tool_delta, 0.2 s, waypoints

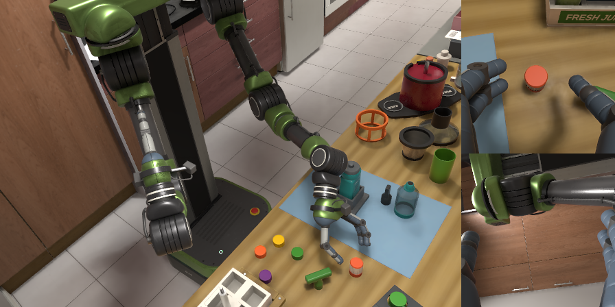R -276 559 692, -30 2 96, -7 100 -4, 126, tips 0 -75 146, 12 74 147, -12 74 147. L 179 898 583, 40 70 -59, -84 3 -53, 67, tips 0 43 146, 12 -42 147, -12 -41 146. Base. Camera 1745, -10 66 74, 99 15 0

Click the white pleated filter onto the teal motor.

R500500500500500500500 L496500504499499497501t500500500i500500500m500500500 B500501500
